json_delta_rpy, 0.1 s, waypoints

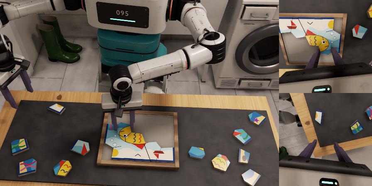R 461 -330 84, 0 0 -100, 97 -25 0, 77. L 494 74 50, 0 0 -100, 28 -96 0, 48. Base. Camera 1047 241 916, -63 -12 -76, -19 98 0

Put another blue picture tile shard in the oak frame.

{"right": {"position": {"x": -0.1, "y": 0.0, "z": 0.0}, "rotation": {"roll": -0.2, "pitch": 0.0, "yaw": -0.5}}, "left": {"position": {"x": -0.5, "y": 0.5, "z": 0.9}, "rotation": {"roll": 0.4, "pitch": 0.1, "yaw": 0.4}, "grip": 0.41}}
